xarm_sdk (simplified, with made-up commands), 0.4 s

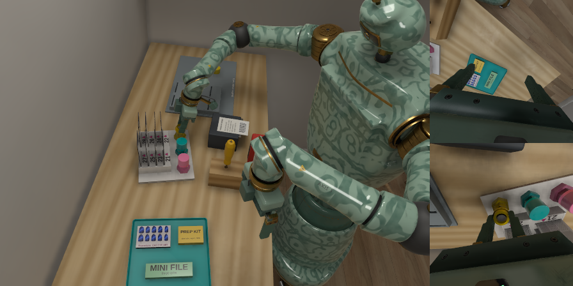R 570 -267 75, 22 -3 -98, 15 99 0, 31. L 521 245 277, 0 0 -100, 0 100 0, 110. Base. Camera 788 605 955, -26 -63 -73, -95 30 8
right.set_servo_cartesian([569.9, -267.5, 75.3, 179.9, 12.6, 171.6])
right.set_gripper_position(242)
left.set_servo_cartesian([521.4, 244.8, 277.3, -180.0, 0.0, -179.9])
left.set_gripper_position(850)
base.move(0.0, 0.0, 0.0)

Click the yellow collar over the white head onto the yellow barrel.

right.set_servo_cartesian([574.9, -269.7, 72.1, 180.2, 7.5, 171.6])
right.set_gripper_position(163)
left.set_servo_cartesian([521.4, 244.9, 277.3, -180.0, 0.0, -179.9])
